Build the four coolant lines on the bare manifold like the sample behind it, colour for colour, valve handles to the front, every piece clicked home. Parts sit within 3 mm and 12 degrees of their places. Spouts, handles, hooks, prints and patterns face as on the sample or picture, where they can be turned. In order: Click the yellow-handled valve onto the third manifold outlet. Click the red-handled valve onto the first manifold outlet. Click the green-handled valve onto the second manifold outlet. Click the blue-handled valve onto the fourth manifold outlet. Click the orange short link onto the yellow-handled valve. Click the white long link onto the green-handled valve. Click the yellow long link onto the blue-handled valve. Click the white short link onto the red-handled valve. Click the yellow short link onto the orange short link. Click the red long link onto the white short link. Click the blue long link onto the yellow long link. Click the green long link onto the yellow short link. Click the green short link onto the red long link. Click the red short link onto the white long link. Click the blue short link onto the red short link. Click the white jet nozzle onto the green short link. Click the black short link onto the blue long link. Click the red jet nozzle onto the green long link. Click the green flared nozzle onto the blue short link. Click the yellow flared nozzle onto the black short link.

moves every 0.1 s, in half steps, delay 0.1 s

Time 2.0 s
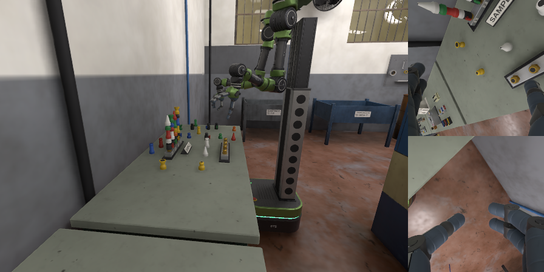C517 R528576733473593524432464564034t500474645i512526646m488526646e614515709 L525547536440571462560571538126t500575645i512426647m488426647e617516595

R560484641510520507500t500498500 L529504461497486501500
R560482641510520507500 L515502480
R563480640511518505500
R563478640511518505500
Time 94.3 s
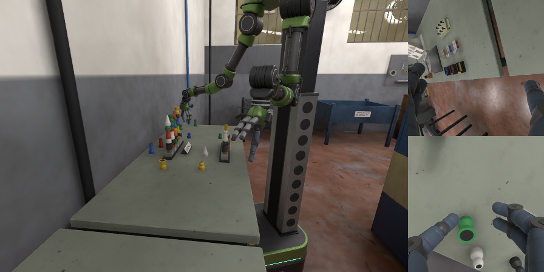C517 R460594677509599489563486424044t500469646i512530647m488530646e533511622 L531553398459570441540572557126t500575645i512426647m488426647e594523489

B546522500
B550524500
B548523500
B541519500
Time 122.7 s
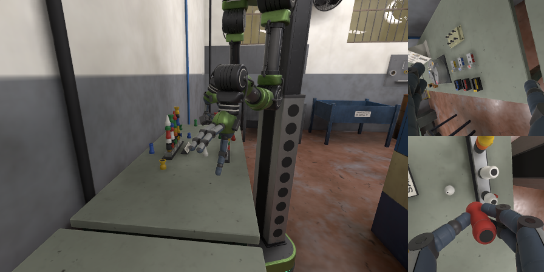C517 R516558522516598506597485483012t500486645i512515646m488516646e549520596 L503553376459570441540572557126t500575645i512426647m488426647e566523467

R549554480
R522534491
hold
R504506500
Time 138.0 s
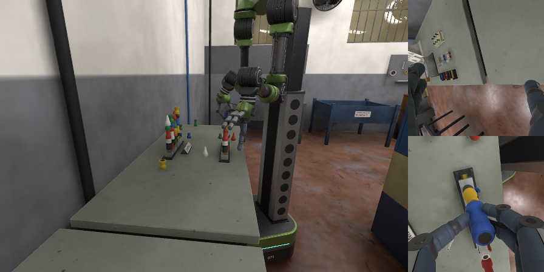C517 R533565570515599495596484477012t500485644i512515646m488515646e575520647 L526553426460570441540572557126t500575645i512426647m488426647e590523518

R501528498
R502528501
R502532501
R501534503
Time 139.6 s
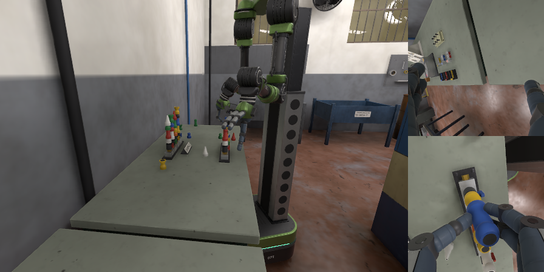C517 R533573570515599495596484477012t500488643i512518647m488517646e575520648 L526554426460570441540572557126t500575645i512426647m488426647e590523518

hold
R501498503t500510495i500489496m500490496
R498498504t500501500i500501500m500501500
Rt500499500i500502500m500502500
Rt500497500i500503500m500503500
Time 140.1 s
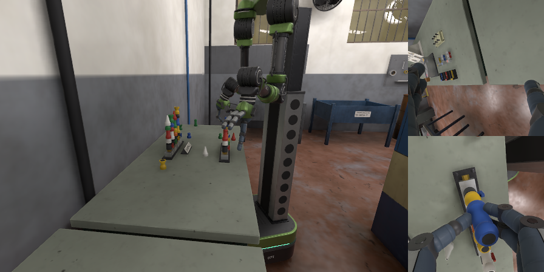C517 R533573570515599495596485477013t500487643i512518647m488518647e575519648 L526553426460570441540572557126t500575645i512426647m488426647e590523518

R501500503t500496500i500503500m500503500
R501498503t500490501i500507500m500507500
R502484501t500486501i500512499m500512499
R502466501t500487501i500508499m500509499
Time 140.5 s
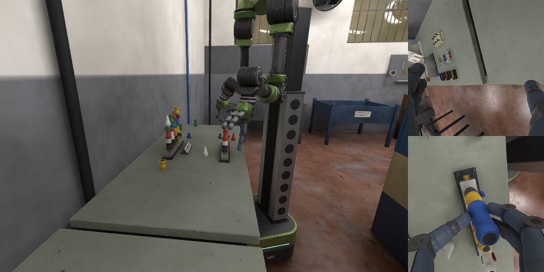C517 R532573570515599495596485477023t500483644i512523647m488522647e575519648 L526553426460570441540572557126t500575645i512426647m488426647e590523518

R502442501t500492501i500504499m500505500
R500426504t500496501m500501500
R487428516500504500500
R471442535501508498500
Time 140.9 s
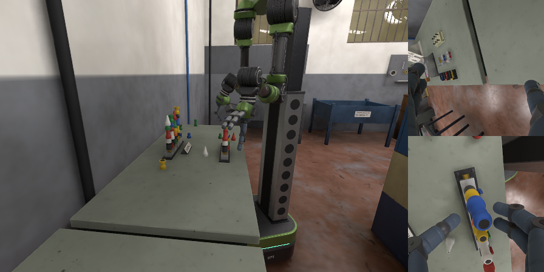C517 R532565570514599495596485478043t500470645i512530646m488531646e575519647 L526553426460570441540572557126t500575645i512426647m488426647e590523518

R445466559501512498500
R424486582501518498500
R410504602500522500500
R404512613500524500500
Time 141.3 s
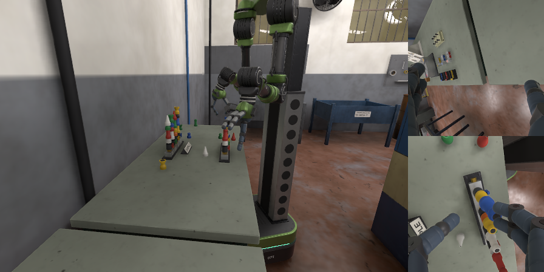C517 R525558577515599494595484472044t500469645i512530646m488531646e579519646 L526554426459570441540571557126t500575645i512426647m488426647e590523518

R405520620500524500500
R408522622503524499500
R411524625502524501500
R416526628502524501500
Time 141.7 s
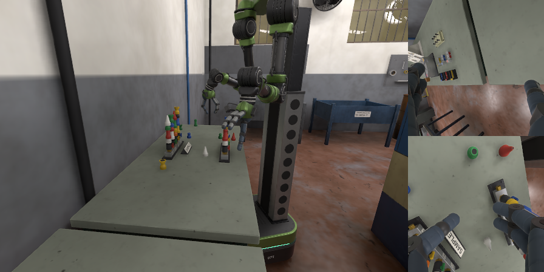C517 R509561596516598491590482459044t500469645i512530646m488531646e587519639 L526553426459570441540572557126t500575645i512426647m488426647e590523518

R423528633502526501500
R432530638502526501500
R440530643502524501500
R447530643502524501500
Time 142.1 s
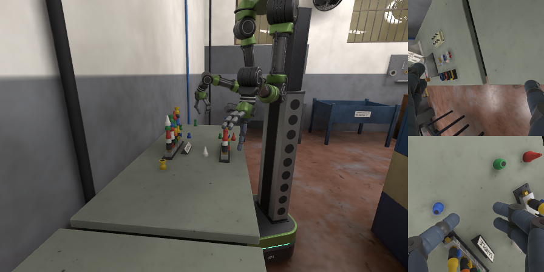C517 R495565617515598490583482447044t500469645i512530646m488531646e585520629 L526553426459570441540571557126t500575645i512426647m488426647e590523518

R454532647504524502500
R460532648504524502500
R466534649504522502500
R471534649504522502500
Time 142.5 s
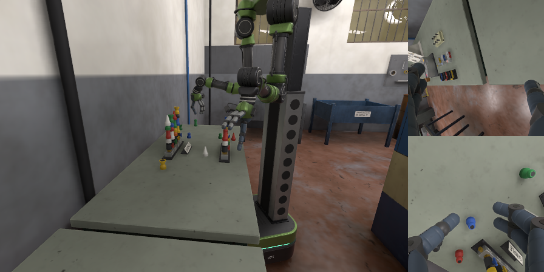C517 R487570640513598488575482436044t500469645i512530646m488531646e578522624 L526553426459570441540571557126t500575645i512426647m488426647e590523518

R475534649504522502500
R481534652504522502500
R482534653504520502500
R487536653504520502500
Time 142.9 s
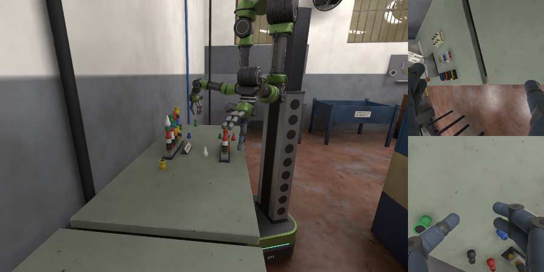C517 R482575664511599487566483427044t500469645i512530646m488530646e567523625 L526553426459570441540572557126t500575645i512426647m488426647e590523518

R488536651504520502500
R491538648504518502500
R491542635504516502500
R494548616504514502500
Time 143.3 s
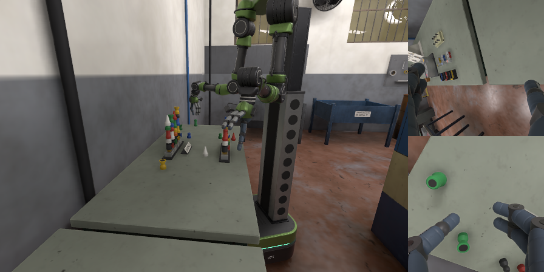C517 R479581689509599487558484420044t500469645i512530646m488531646e555522633 L526553426459570441540572557126t500575645i512426647m488426647e590523518

R496548581504510500500
R500542549
R501528521502504501500
R501512507502502501500
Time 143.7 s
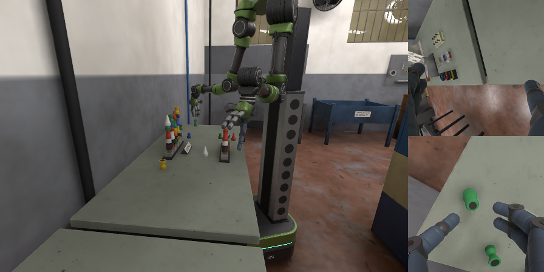C517 R478589705508599488553485416044t500469645i512530646m488531646e548520641 L526553427460570441540572557126t500575645i512426647m488426647e590523518

R502504501
hold
hold
hold
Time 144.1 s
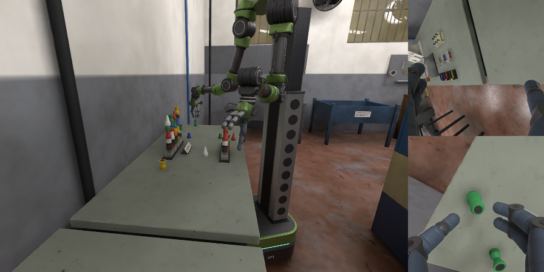C517 R478591706508599488552486416044t500469645i512530646m488531646e547519642 L526553426460570441540572557126t500575645i512426647m488426647e590523518

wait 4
R505520496t500505500i500495500m500496500
R508544493498500499500
R508564493t500505500m500496500
R505568496t500505500i500496500m500496500
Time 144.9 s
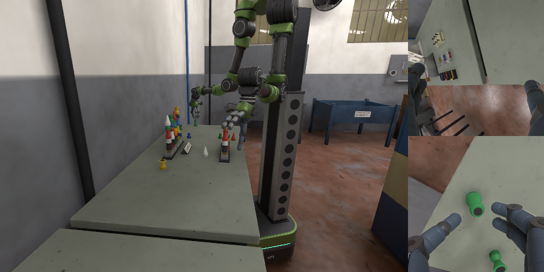C517 R479594706508599488552486416038t500473645i512527646m488528646e547519642 L526553426460570441540572557126t500575645i512426647m488426647e590523518

R503558499t500505500i500496500m500496500
R503546499t500505500i500496500m500496500
R503528499t500505500i500496500m500496500
Rt500505500i500496500m500496500
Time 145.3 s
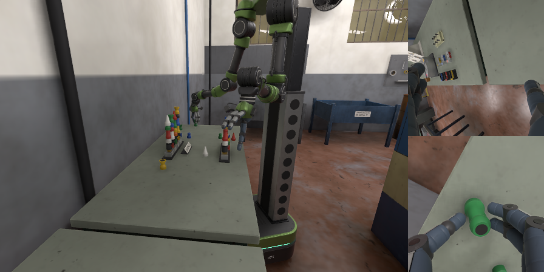C517 R479604705508599487552485416028t500478645i512523646m488524646e545519643 L526553426460570441540572557126t500575645i512426647m488426647e590523518

Rt500505500i500496500m500496500
Rt500505500i500496500m500496500
Rt500505500i500496500m500496500
Rt500499500i500501500m500496500
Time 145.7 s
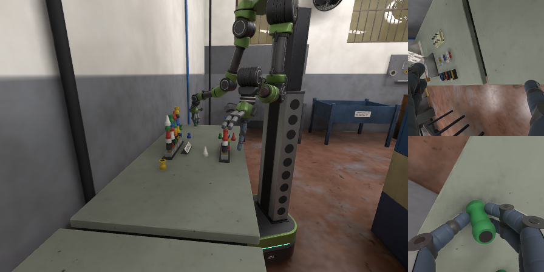C517 R479606705508599487552485416018t500484646i512519646m488519646e545518644 L526553426460570441540572557126t500575645i512426647m488426647e590523518

Rt500504498i500497499m500498499
Rt500514494i500490497m500491497
Rt500519491i500486495m500488495
Rt500517492
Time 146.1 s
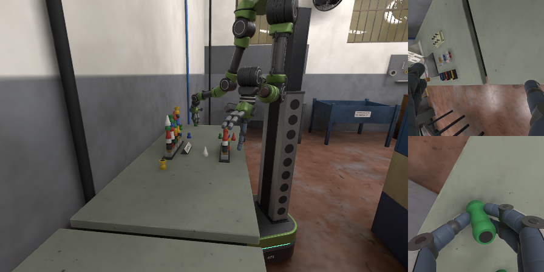C517 R479606705508599487552485416015t500486645i512518646m488518646e545518644 L526553426460570441540572557126t500575645i512426647m488426647e590523518

Ri500486495m500487495
Rt500515493
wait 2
R503482499
R502464496
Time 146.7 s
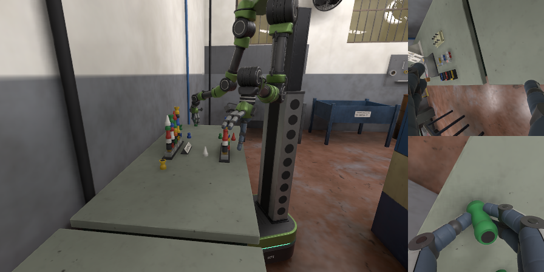C517 R479606705508599487552485416013t500487644i512517646m488517646e545518644 L526553426460570441540572557126t500575645i512426647m488426647e590523518

R503434481499498502500
R507412461500494500500
R509400430498490499500
R512400403498486499500t500517492i500484494m500485494
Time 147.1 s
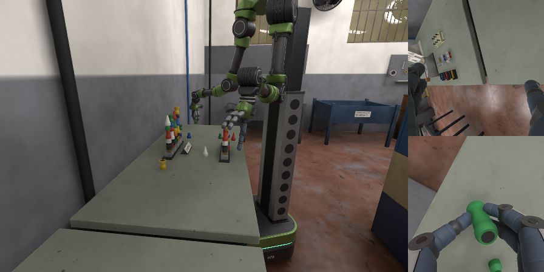C517 R479598703508599488553485416013t500487644i512517646m488517646e548520640 L526553427460570441540572557126t500575645i512426647m488426647e590523518

R515412379498484499500t500519491i500482493m500483494
R517422365498480499500t500521489i500481492m500481492
R519434357496480498500
R519442353496478498500
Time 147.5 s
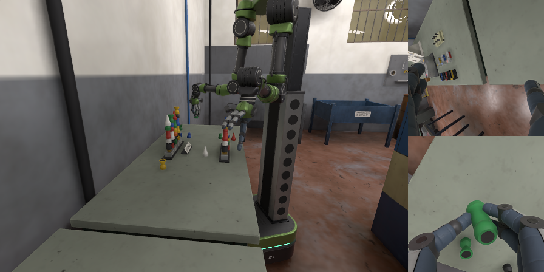C517 R481582685509599488560485421012t500487644i512517646m488517646e558522630 L526553426460570441540572557126t500575645i512426647m488426647e590523518

R520450351496478498500
R522456352496476498500
R525460351496476498500
R527464350496476500500
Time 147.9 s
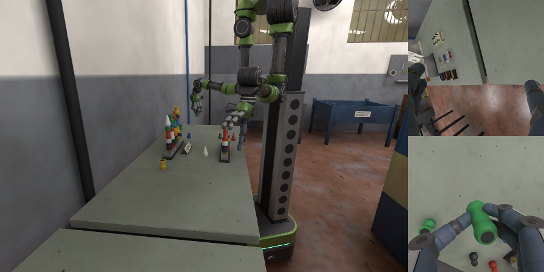C517 R485573658512599489570484431012t500487644i512517646m488517646e573522623 L526553426460570441540572557126t500575645i512426647m488426647e590523518

R530468349496476500500
R533472348496476498500
R537474348496474498500
R539476349498474499500
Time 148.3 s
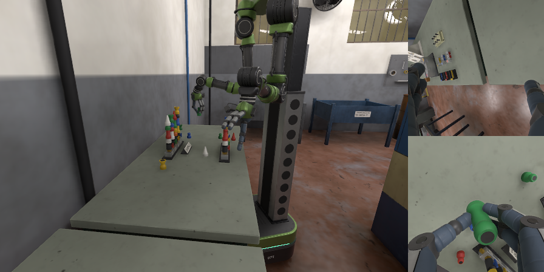C517 R489568637513599490578483440012t500487644i512517646m488517646e580521624 L526553426460570441540572557126t500575645i512426647m488426647e590523518

R544478349498474499500
R547478351498474499500
R553480352497474501500
R557482354497472501500
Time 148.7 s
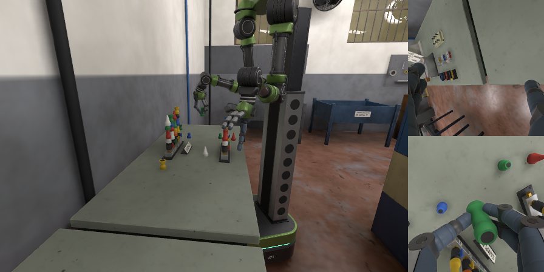C517 R495564612515599492586483452012t500487644i512517646m488517646e584521630 L526553426460570441540572557126t500575645i512426647m488426647e590523518

R563482355496472498500
R567482357496472498500
R574482360498474499500
R579484363498474499500
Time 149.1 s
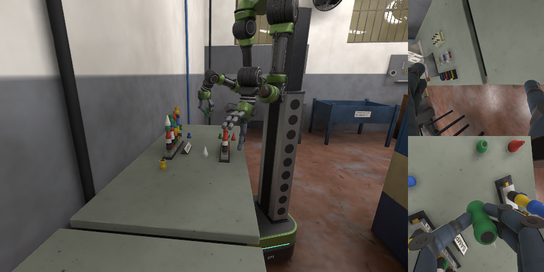C517 R505561589516599494592483466012t500487644i512517646m488517646e580521636 L526553426460570441540572557126t500575645i512426647m488426647e590523518

R586484367498474499500
R590486373498474499500
R591494385498476499500
R582506401498478499500
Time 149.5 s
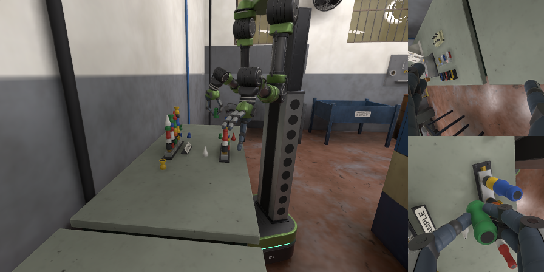C517 R518558567516599496596483479012t500487644i512517646m488517646e572522635 L526554426460570441540571557126t500575645i512426647m488426647e590523518

R563520429496484498500
R540526457498490499500
R522522480
hold
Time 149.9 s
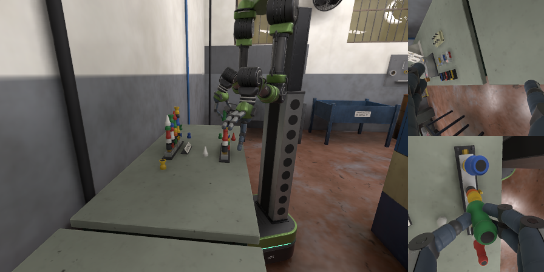C517 R529560553517599497598483489012t500487644i512517646m488517646e568522631 L526554426460570441540571557126t500575645i512426647m488426647e590523518

hold
R502502501498500499500
Rt500520490i500481492
hold
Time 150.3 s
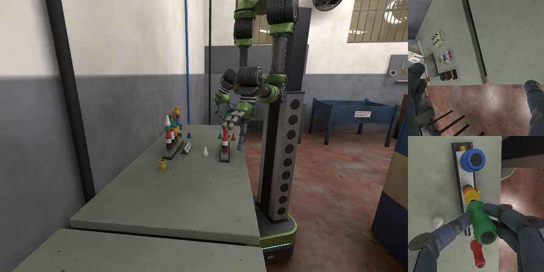C517 R530562552517598497598483490012t500487644i512517646m488517646e568522631 L526554426460570441540571557126t500575645i512426647m488426647e590523518

R503508504
R503524504502500501500
R503534504
R503536504
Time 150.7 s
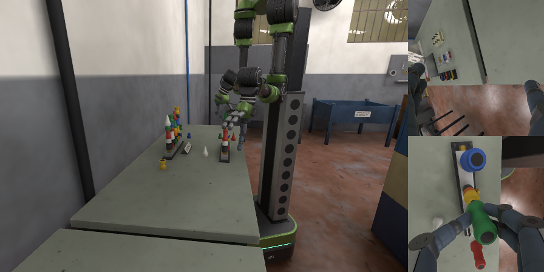C517 R530563552517598497598482490012t500487644i512517646m488517646e568522631 L526554426460570441540571557126t500575645i512426647m488426647e590523518

R502534501
R504534502
R502534501
R503536504
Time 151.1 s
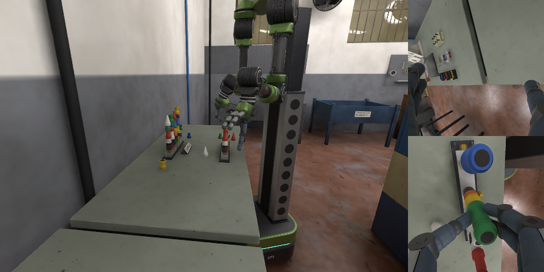C517 R530569552517599498598483490012t500487644i512517646m488517646e568522632 L526554426460570441540571557126t500575645i512426647m488426647e590523518

R501534503
R500532504
R502534505t500522489i500481493m500482493
R502534505502500501500
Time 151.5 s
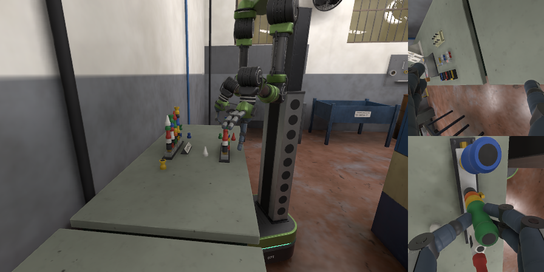C517 R530573552517599497598483490012t500489643i512518645m488518645e568522632 L527553426459570441540572557126t500575645i512426647m488426647e590522518

R502526505
R502514505
R502506505
R503498504
